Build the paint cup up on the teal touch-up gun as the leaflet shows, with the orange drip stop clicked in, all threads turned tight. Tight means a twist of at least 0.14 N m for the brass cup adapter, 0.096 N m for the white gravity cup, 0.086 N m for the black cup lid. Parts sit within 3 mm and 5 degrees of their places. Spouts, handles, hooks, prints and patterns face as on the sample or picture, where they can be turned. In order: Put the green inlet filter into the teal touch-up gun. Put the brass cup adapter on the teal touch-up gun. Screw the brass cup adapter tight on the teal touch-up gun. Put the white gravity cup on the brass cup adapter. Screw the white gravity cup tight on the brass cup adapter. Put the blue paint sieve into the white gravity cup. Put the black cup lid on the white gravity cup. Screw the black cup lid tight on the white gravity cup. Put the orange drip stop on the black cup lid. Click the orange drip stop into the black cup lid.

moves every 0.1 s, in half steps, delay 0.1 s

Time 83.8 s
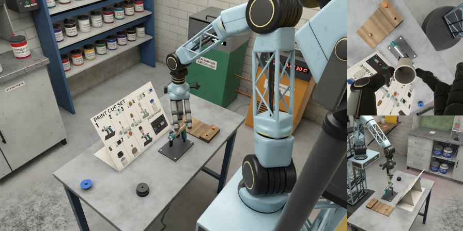C538 R508699509500600500511500401049t500462676i530623658m500534678r470623659e568557442

R500498500500584500500t500515496i500492506m500477493r500492506
R500498500500584500500i500492506r500492506
R500498500500584500500i500492505r500492505
R500498500500584500500t500515497i500492505r500492505
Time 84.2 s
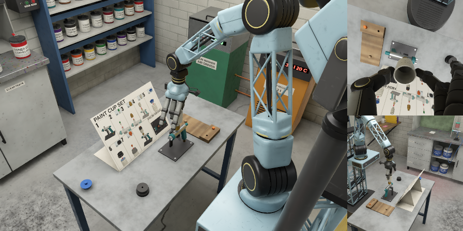C538 R508699509500600500452500412047t500463675i530613666m500534678r470613666e565557439

R500498500500586500500i500492505r500492505
R500498500500586500500i500492505r500492505
R500498500500584500500i500492505r500492504
R500498500500584500500
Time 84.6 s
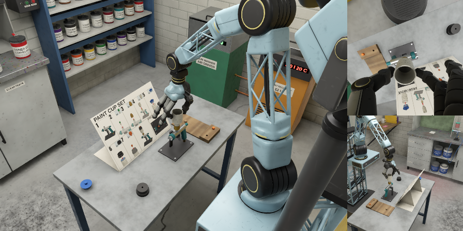C538 R508699509500600500410500457047t500463676i530604672m500534678r470604672e562556438

R500498500500584500500
R500498500500584500500r500496502
R500498500500584500500
R500498500500586500500
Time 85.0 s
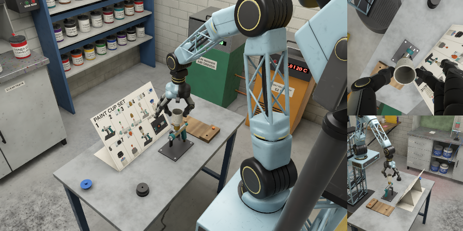C538 R508699509500600500401500517047t500463676i530599675m500534678r470598675e559556436

R500498500500586500500
R500498500500584500500
R502498501500584500500
R502498501501584498500
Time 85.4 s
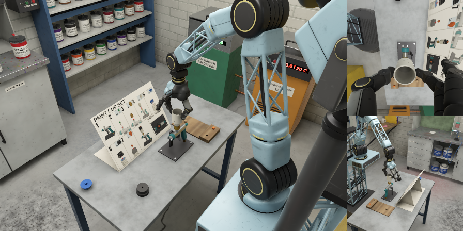C538 R508699509500600500429500571047t500463676i530598675m500534678r470595677e556556434

R500498500501584498500
R500498500502586501500
R500498500502586501500
R501498498500584500500
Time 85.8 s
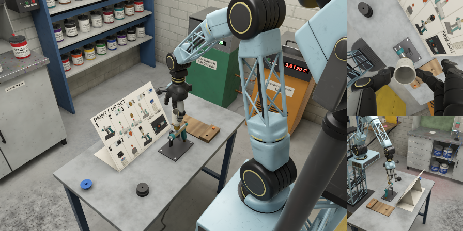C538 R508699510500600500483500599047t500463676i530598675m500534678r470595677e553556432

R500500500500584500500
R500498500500584500500
R501498498500584500500
R501500498500586500500
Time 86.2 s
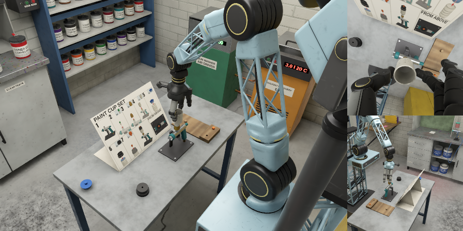C538 R508699510500600500543500590047t500463676i530598675m500534678r470595677e551556431

R501498498500586500500
R500498500500586500500
R500498500501582498500
R501500498501574498500
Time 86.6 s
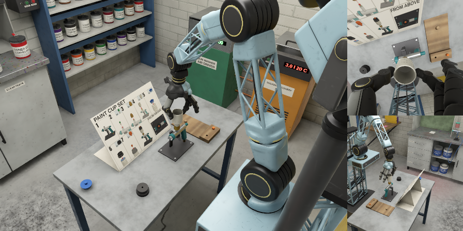C538 R508699510500600500587500549047t500463676i530598675m500534678r470595677e548556429

R501500498500562500500
R500500500500546500500
R499500504500530500500
R500500506500516500500
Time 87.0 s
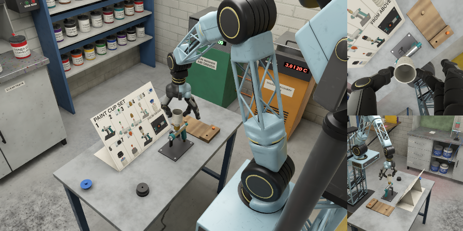C538 R508699509500600500600500507047t500463676i530598675m500534678r470595677e546557427

hold
hold
Rm500479494
Rt500505501i500504497m500488499r500505497
Rt500483507i500512492m500513506r500515492
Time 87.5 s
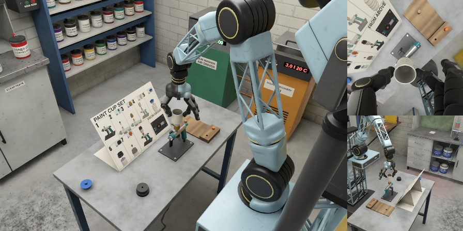C538 R508699509500600500600500501047t500463676i530598675m500534678r470595677e545557427

Rt500458505i500516490m500541505r500523486
Rt500448499i500519487m500551500r500523485
Rt500457495i500517487r500516489
Rt500477494m500524494r500510492
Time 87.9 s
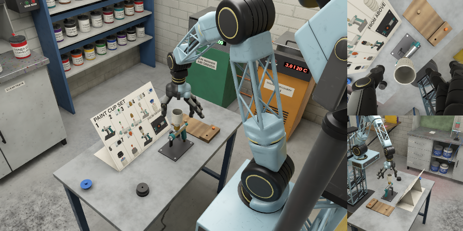C538 R508699510500600500600500500126t500424681i530616664m500574683r470618663e545557427

Rt500489496
Rt500494497
Rt500499498m500500499
R500492500t500504499m500495500
